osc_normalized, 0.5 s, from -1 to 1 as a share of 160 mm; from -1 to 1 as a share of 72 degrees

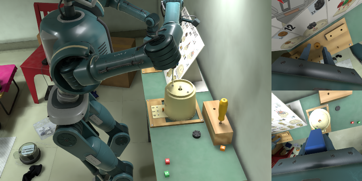R 407 -43 1100, 0 0 -100, -3 -100 0, 42. L 375 363 843, 0 1 -100, -73 -69 0, 40. Base. Camera 217 -1039 1734, 2 78 -63, 99 -8 -7

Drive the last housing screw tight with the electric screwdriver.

[0.002, 0.000, -0.043, 0.000, 0.000, 0.000, 0.42, 0.000, 0.000, 0.000, 0.000, 0.000, 0.000, 0.27, 0.000, 0.000, 0.000]
